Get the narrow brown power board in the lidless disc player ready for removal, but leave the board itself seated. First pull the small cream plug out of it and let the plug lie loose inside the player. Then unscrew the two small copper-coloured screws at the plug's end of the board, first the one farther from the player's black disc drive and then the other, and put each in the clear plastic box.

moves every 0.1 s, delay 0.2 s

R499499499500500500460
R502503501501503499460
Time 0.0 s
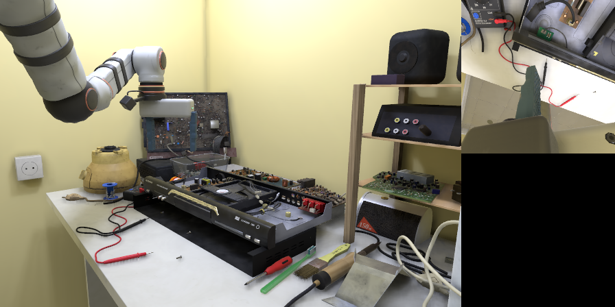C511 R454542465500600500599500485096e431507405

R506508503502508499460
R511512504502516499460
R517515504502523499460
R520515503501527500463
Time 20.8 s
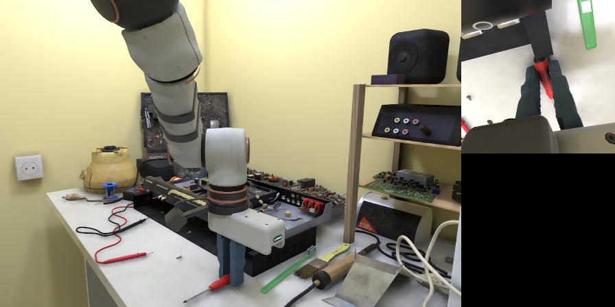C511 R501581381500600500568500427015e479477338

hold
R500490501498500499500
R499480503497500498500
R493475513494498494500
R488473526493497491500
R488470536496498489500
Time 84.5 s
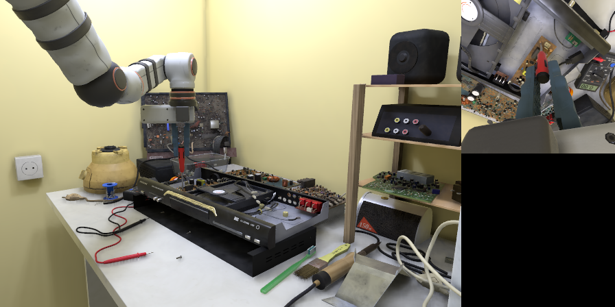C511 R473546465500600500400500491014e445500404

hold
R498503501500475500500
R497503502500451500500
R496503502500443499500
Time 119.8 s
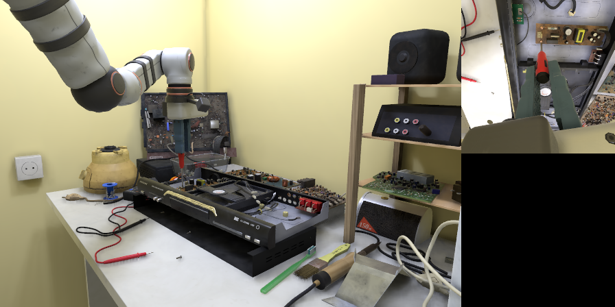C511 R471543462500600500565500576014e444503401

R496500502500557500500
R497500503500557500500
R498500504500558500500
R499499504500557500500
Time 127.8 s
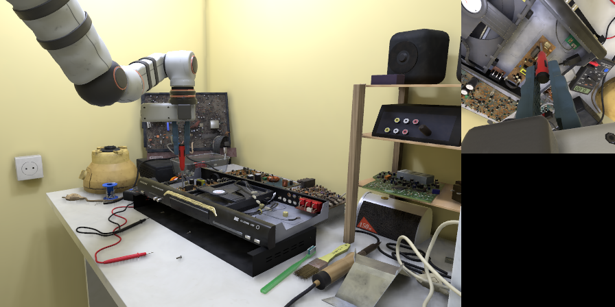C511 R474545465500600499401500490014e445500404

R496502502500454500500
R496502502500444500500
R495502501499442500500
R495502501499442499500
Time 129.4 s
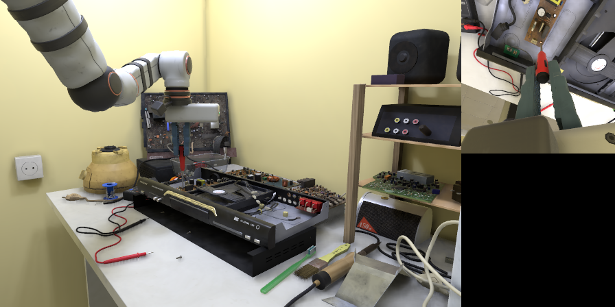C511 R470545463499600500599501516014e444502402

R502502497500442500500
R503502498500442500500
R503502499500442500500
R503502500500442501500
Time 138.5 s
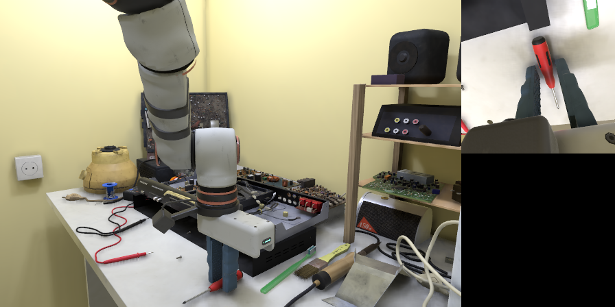C511 R495581375500600500568500427023e479473335

R484500481495500506500
R491500487494500506500
R495500491495500505487
R497500495497500503500
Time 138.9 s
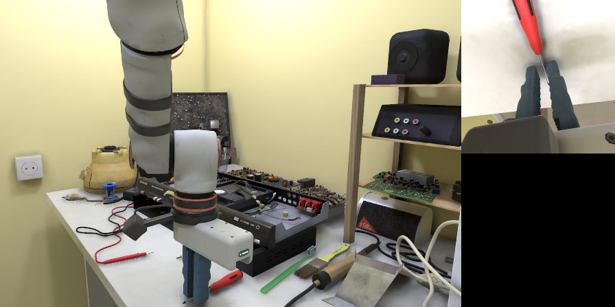C511 R487581367494600495568500427013e480469333

hold
hold
R500500500
hold
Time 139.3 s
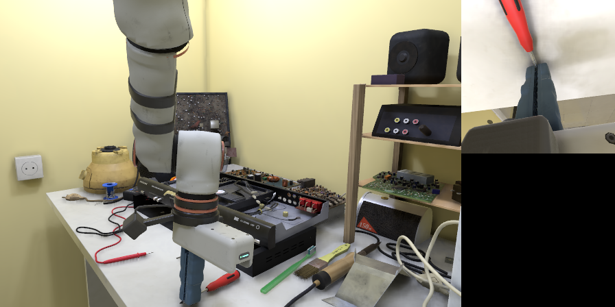C511 R487581365492599493568500427002e481469334

hold
R509499497
R519499494
R525499500
R527498509
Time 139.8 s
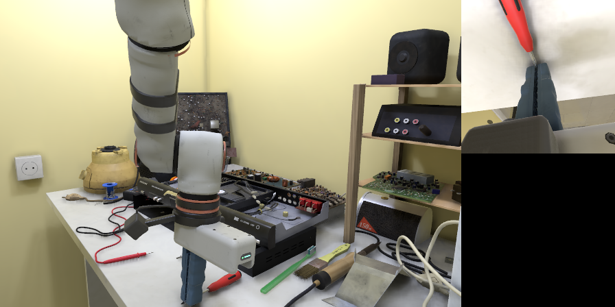C511 R490581364491599492568500427002e483467336

R527498517
R525499521
R522500522
R519500520
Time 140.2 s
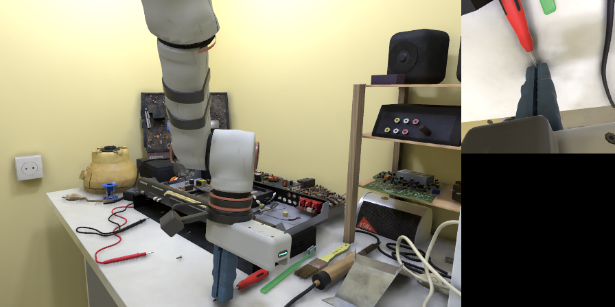C511 R502581369491599492568501427002e483471340

R515500514
R509500509500500499510
R504500505500500499507
hold
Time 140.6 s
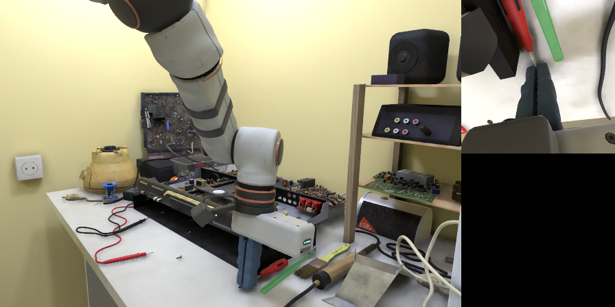C511 R510581376491599492568501427002e481479344

R499499500500500500500
hold
hold
R500490501
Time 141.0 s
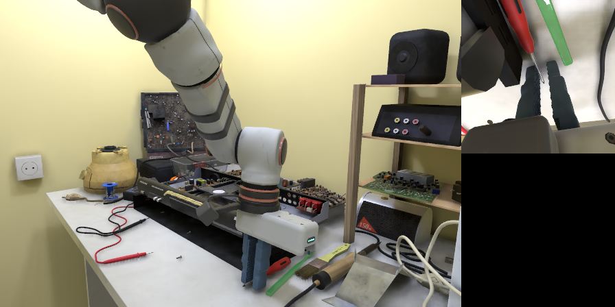C511 R510581377491599492568500427013e481480344

R499480502499498500500
R494476507496488502500
R489474513492478504500
R486473521492475506500
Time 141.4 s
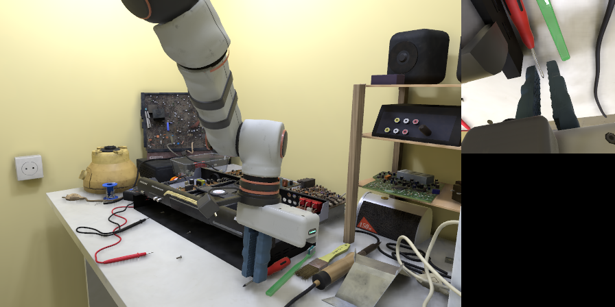C511 R510575377491599491571500429013e486469346

R484474527495475506500
R483475531497475506500
R483476532500476506500
R484480535503476506500
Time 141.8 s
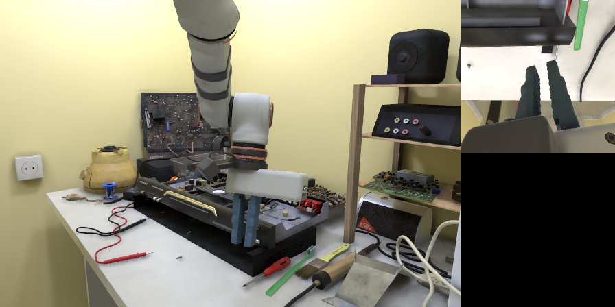C511 R504564387490597477592500460013e489467351

R485484538505476506500
R484488540507477506500
R484492541508477506500
R483494542508477505500
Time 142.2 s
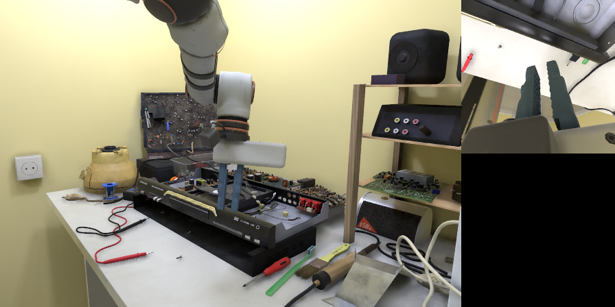C511 R498556403490597478599510496013e484480354

R482494542508477504500
R482494542508478502500
R481493541507479501500
R480492541507479500500
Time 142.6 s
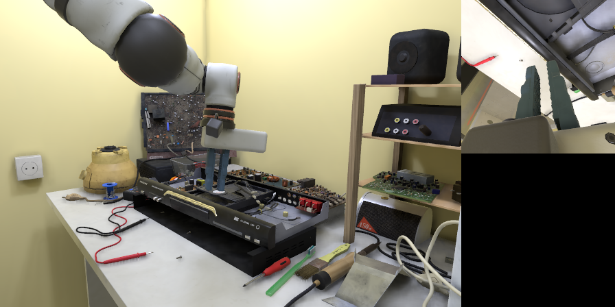C511 R491553421489598486593515533013e473496366

R479492541507479500500
R479492540506480499500
R478491540505481498500
R477489539505481498500
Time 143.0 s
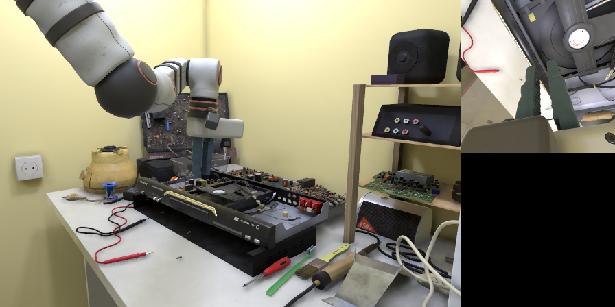C511 R482550439492599493578511562013e459504383

R477488538504481497500
R479488534503483497500
R480489530503485497500
R483490525502487498500
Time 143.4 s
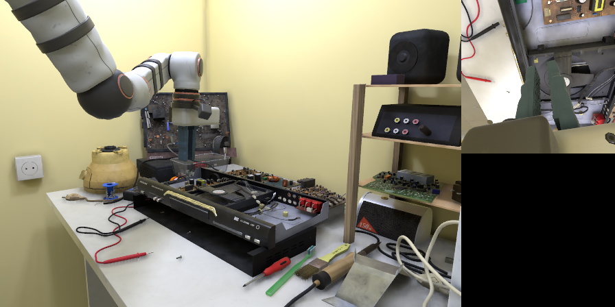C511 R473545456496600497557504582013e446503399

R486492519501490499500
R490494513501493499500
R494496508501495499500
R496497503
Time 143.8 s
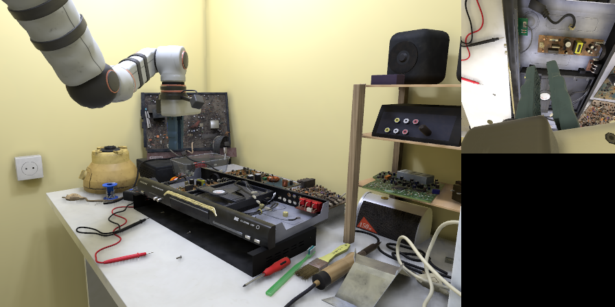C511 R466541467499600499541501591013e440500407

R498499500
hold
hold
hold
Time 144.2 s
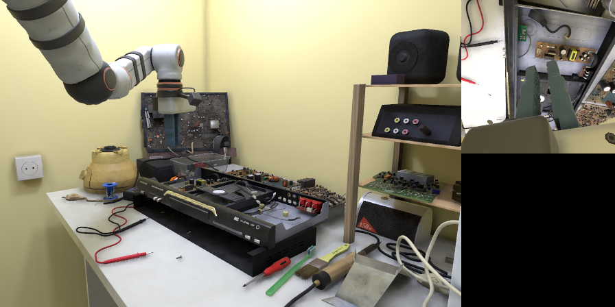C511 R465540468499600500538500593013e439499408

hold
hold
R500499498
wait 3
R498501499
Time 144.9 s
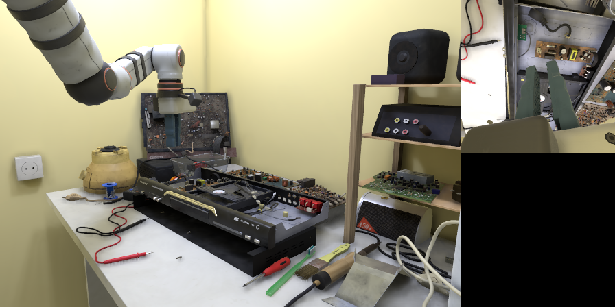C511 R465540468499600500538500592013e439500407

R498507499e500508499
R499515499e500516500
R499521500e500521500
R499525500e500522499
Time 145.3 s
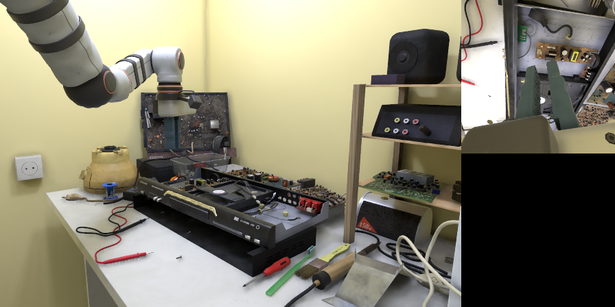C511 R465544468499600500538500592013e439503407

R499525499e500522499
R499522499e500521499
R499520499e500520500
R499518499e500520500
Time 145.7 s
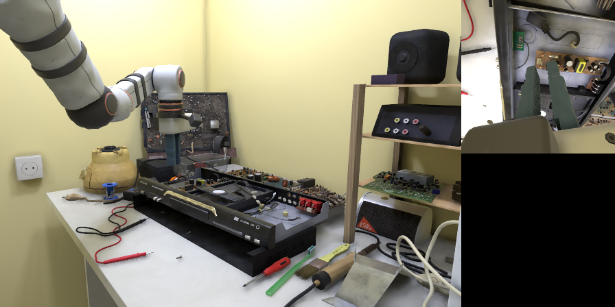C511 R465555468499600500538500592013e439513407

R499518499e500520500
R499517500e501520500
R499514500e501520501
Re501512501
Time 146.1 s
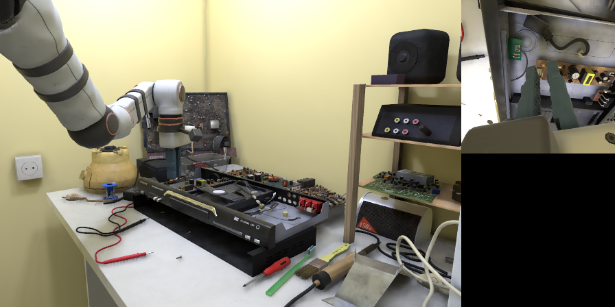C511 R465564468499600500538500592013e439522407

hold
R499499499
hold
hold
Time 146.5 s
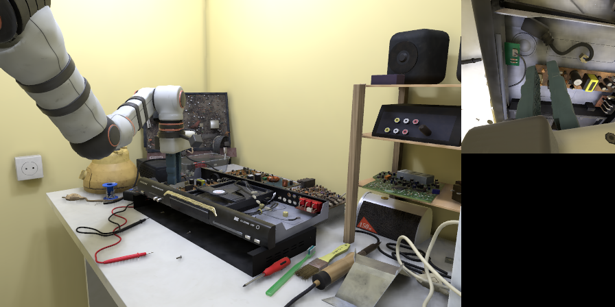C511 R465565468499600500538500592013e439525407

R500502500
R501504500
R500505499
R499506499
R499505499
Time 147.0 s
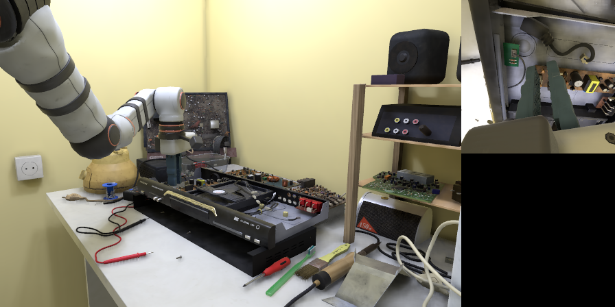C511 R465567468499600500538500592013e439525407

R499503500
hold
R499500500
R499500500500500500487
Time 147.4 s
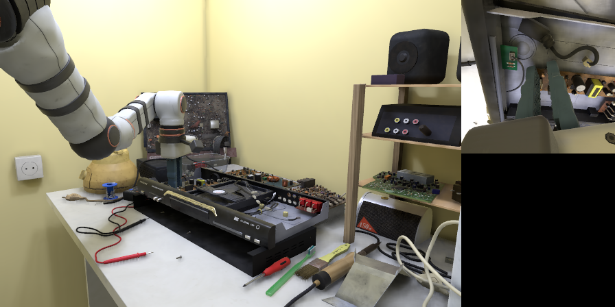C511 R465569468499600500538501592013e439525407

hold
hold
hold
hold
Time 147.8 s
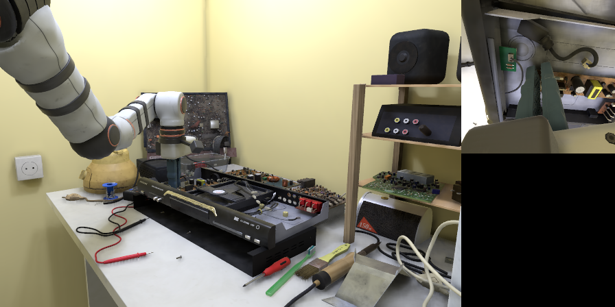C511 R465569469499600500538501592005e439525407

hold
R499498499
R499497499
R499495499
R499494499
R500492499
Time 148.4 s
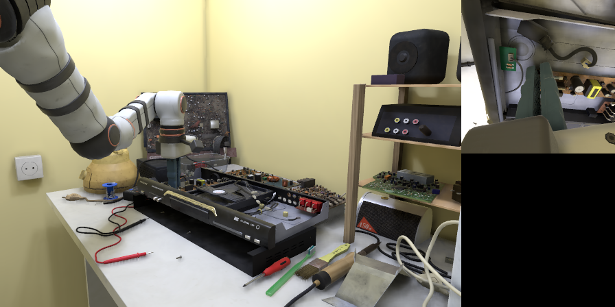C511 R465568469499600500538501592005e439525407

R500492499
R499495499
hold
hold
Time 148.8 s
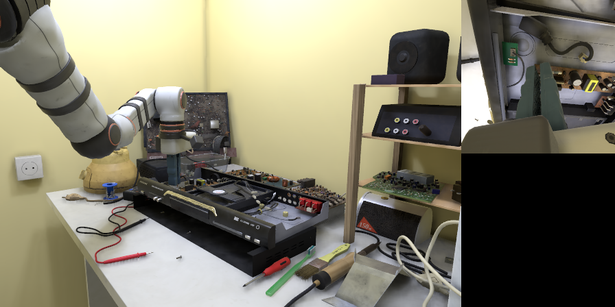C511 R466565468499600500538501592005e440524408

R499491502503504500500
R500483506506509501500
R502479516509515502500
R504479527513521504500
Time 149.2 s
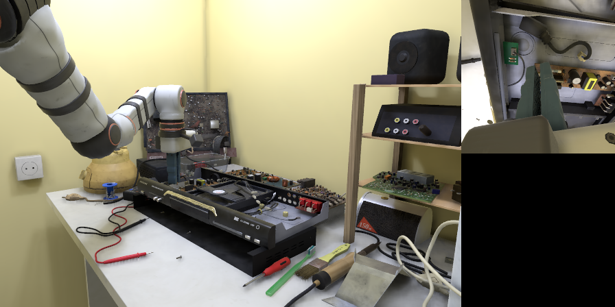C511 R466563469499600503542498591005e440524407

R505484535517525506500
R506491538519528507500
R507493539519529509500
R507493539519528509500
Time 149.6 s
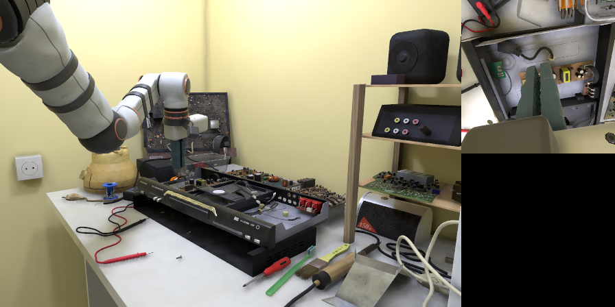C511 R468555482496597524570485570005e443522410

R507492537520527509500
R507493535519527509500
R506499528516523509500
R504506522512517507500
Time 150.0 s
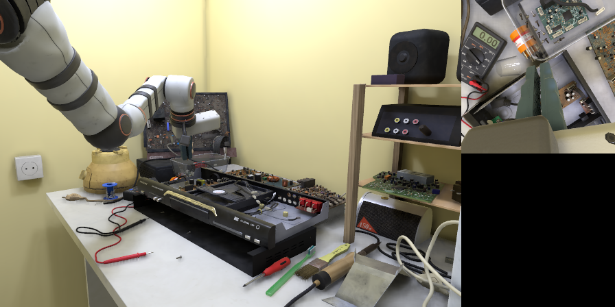C511 R471553499499586551594484529005e444520411

R502514519507509503500
R501519518
R500521517
R500520515
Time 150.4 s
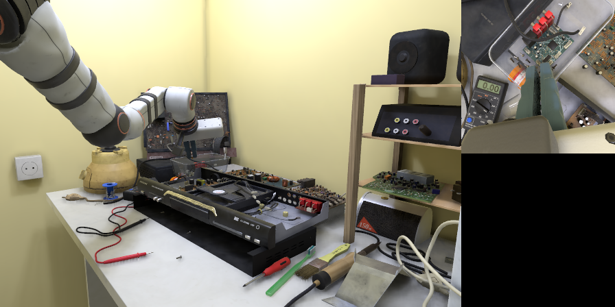C511 R473556509504578563599490507005e442517414

R500515510
R499509506500500499510
R499504502500500500506
hold
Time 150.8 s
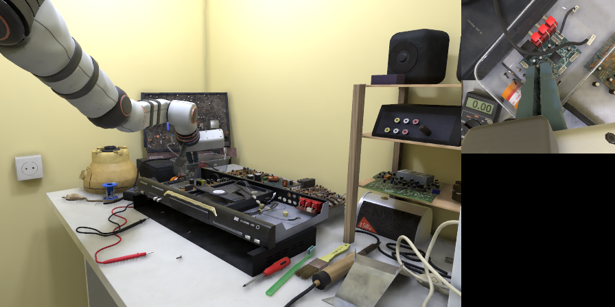C511 R474564515504578563599490507005e442509421

R499499499
R499500499500500499500
hold
R498499499
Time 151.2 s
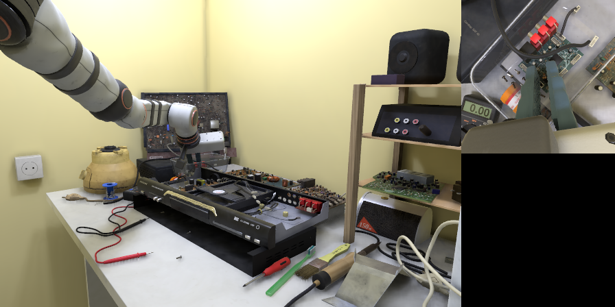C511 R474565516504578563599490507012e442508421

hold
hold
hold
hold
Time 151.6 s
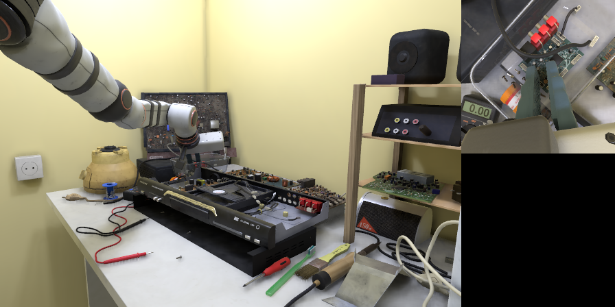C511 R474565516504578563599489507012e442509421

hold
hold
hold
hold
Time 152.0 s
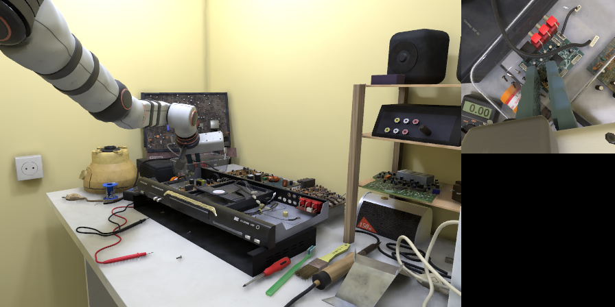C511 R474565516504578563599489507012e442509421

hold
hold
hold
hold
